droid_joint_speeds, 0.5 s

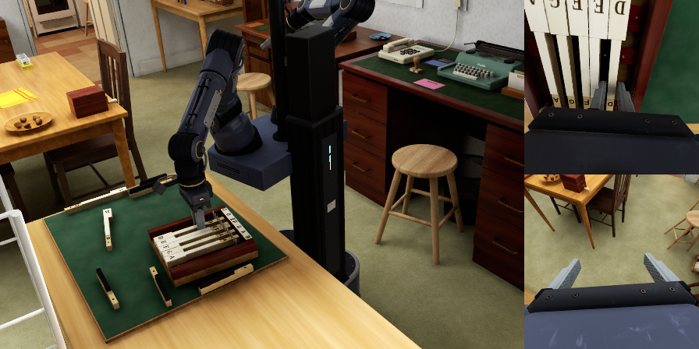R joints 13 -44 -14 137 13 36 119, 296 -308 247, 80 14 -59, 23 -97 9, 110. L joints -10 -36 -120 84 -24 59 138, -235 576 54, 0 0 -100, 93 -36 0, 18. Torso joints 462. Base. Camera -1220 1289 844, 63 -61 -48, -73 -68 -9

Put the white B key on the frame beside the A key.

[0.00, 0.00, 0.00, 0.00, 0.00, 0.00, 0.00, 0.00, 0.05, 0.05, 0.04, -0.03, 0.05, 0.08, -0.03, 0.84, 0.000, 0.000, 0.000, 0.000]
